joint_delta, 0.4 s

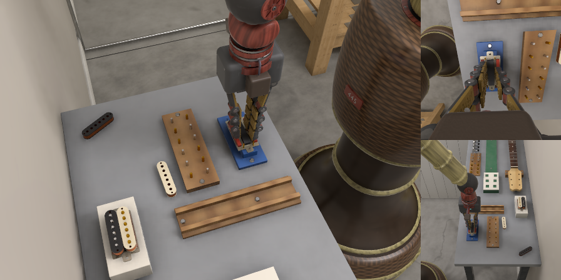R joints -6 12 32 105 0 30 -78, 509 53 50, -1 0 -100, 99 -10 -1, 16. Torso joints 246. Camera 751 464 644, -24 -55 -80, -92 40 0

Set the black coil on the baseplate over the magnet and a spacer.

R515500480481499540539510
